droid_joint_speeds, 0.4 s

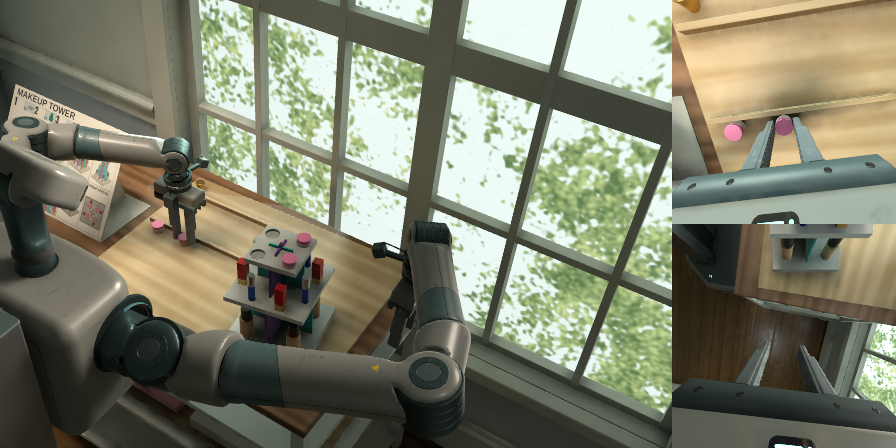R joints 125 76 -121 109 -77 87 121, 494 -480 208, 0 10 -99, 100 0 0, 51. L joints 82 37 -94 94 82 -82 58, 635 209 34, 0 0 -100, 0 -100 0, 35. Torso joints 646. Base. Camera -517 -853 1372, 68 36 -64, 50 -86 5

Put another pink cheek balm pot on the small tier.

[0.00, 0.00, 0.00, 0.00, 0.00, 0.00, 0.00, 0.60, 0.07, 0.01, 0.01, 0.03, 0.06, -0.05, 0.01, 0.81, -0.002, 0.000, 0.000, 0.000]
